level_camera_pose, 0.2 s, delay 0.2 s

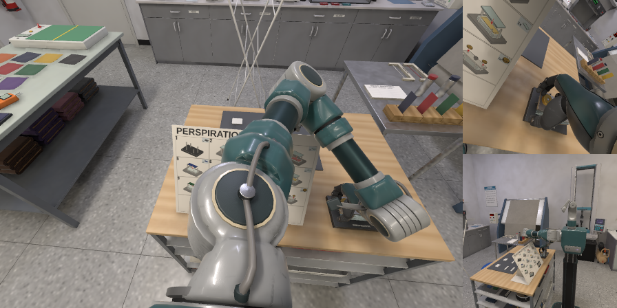R 326 557 252, 2 100 1, 21 -1 98, 54, tips 15 12 124, 24 81 126, 8 82 125, -10 40 66, -22 39 60. Base. Head -86 50. Camera 639, 0 77 64, 100 0 0
R582639313502600501521499598054t500500500i500500500m500500500r500500500l500500500 B500500500 E500500

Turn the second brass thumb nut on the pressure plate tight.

R590639312501600500521499598055m499501500 B500500499 E501500
